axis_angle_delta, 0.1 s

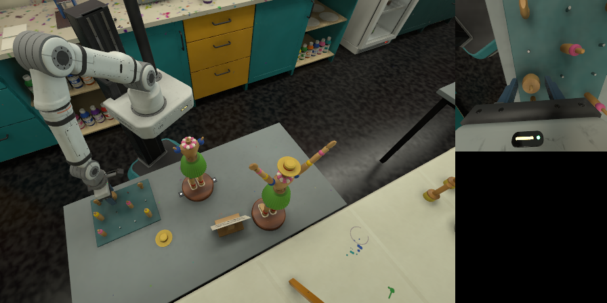R 217 -390 755, 0 0 -100, 90 -44 0, 57. Base. Camera 843 -414 1662, -35 46 -82, 79 61 1

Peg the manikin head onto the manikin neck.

position: 0.0 0.0 -0.3; rotation: -0.90 -0.36 0.26 0.1
base: 0.0 0.0 0.0
